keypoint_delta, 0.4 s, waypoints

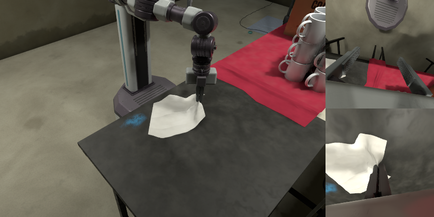R 145 631 705, 2 99 -17, 100 -3 -6, 2. L 87 437 1153, 0 100 0, 75 0 67, 104. Camera 1407, 0 69 73, 100 0 0

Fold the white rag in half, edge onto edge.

R400470508559496497549489497 L499500500500499501500500501
